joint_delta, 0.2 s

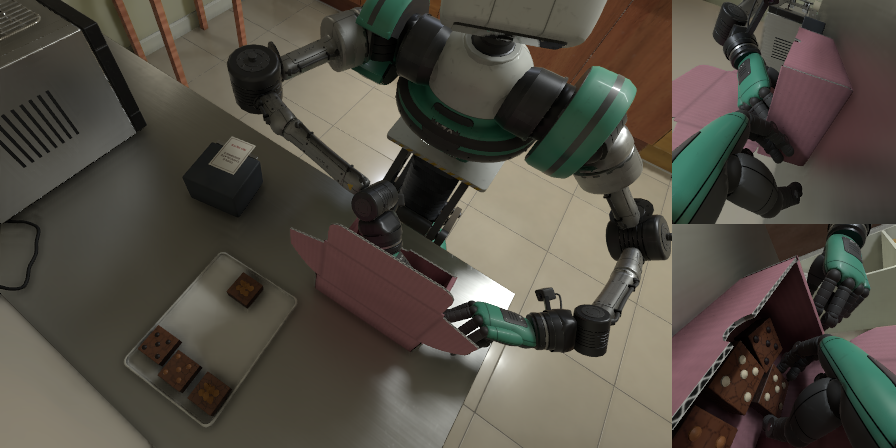R joints 95 26 -92 108 64 -46 -12, 482 103 930, 49 2 -87, -5 100 0, 49, tips 15 15 124, 24 79 125, 6 79 125, -10 40 64, -21 39 57. L joints -8 51 16 123 108 -51 -87, 460 223 935, 63 -33 -70, -4 89 -46, 30, tips 15 -24 124, 24 -69 125, 6 -69 125, -10 -40 66, -22 -39 60. Torso joints 224. Base. Camera 731 106 1586, -45 -24 -86, -58 81 8

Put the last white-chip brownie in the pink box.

R524509523509540477486502t500499500i500501500m500500500r500500501l500500503 L500500500500500500500499t500500500i500500500m500500500r500500500l500500500 B500500500
